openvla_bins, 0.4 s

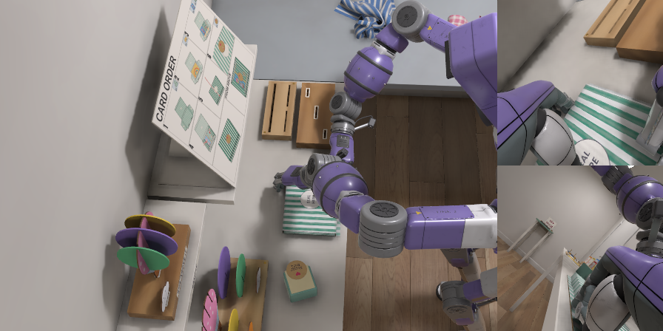R 251 53 1820, -13 93 36, -8 35 -93, 0, tips 21 44 80, 17 51 125, 6 44 74, -10 40 66. L 149 73 1805, 20 59 78, 79 37 -49, 96, tips 16 18 121, 17 -115 120, 4 -112 121, -13 -111 117. Base. Camera 1596, -9 -53 -84

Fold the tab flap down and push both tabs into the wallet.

136 126 124 127 135 126 0 128 128 128 129 122 127 128 128 128 128 128 128 126 126 127 128 128 128 255 127 129 126 129 127 126 128 128 128 128 127 128 128 128 128
